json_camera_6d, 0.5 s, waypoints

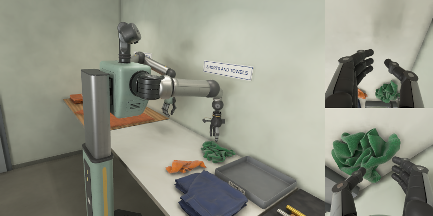R 372 201 1476, 0 96 29, 5 -29 96, 62, tips 0 -40 145, 23 39 147, 0 39 147, -23 39 147. L 56 42 1659, -4 95 31, 83 -14 54, 25, tips 0 23 145, 23 -21 146, 0 -20 147, -23 -21 147. Base. Camera 722, 5 -95 -30
{"right": {"position": [0.372, 0.201, 1.476], "rotation": [-0.999, -0.012, 0.049, 0.050, -0.287, 0.957], "gripper": 0.062, "thumb": [0.000, -0.040, 0.145], "index": [0.023, 0.039, 0.147], "middle": [0.000, 0.039, 0.147], "ring": [-0.023, 0.039, 0.147]}, "left": {"position": [0.056, 0.042, 1.659], "rotation": [-0.556, -0.281, 0.782, 0.830, -0.137, 0.541], "gripper": 0.025, "thumb": [0.000, 0.023, 0.145], "index": [0.023, -0.021, 0.146], "middle": [0.000, -0.020, 0.147], "ring": [-0.023, -0.021, 0.147]}, "base": [0.000, 0.000, 0.000]}

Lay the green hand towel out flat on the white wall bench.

{"right": {"position": [0.341, 0.194, 1.507], "rotation": [-0.919, -0.131, 0.371, 0.393, -0.253, 0.884], "gripper": 0.063, "thumb": [0.000, -0.040, 0.145], "index": [0.023, 0.040, 0.147], "middle": [0.000, 0.040, 0.147], "ring": [-0.023, 0.039, 0.147]}, "left": {"position": [0.056, 0.042, 1.659], "rotation": [-0.556, -0.281, 0.782, 0.830, -0.137, 0.541], "gripper": 0.026, "thumb": [0.000, 0.022, 0.146], "index": [0.023, -0.021, 0.147], "middle": [0.000, -0.021, 0.147], "ring": [-0.023, -0.021, 0.147]}, "base": [0.000, 0.000, 0.000]}
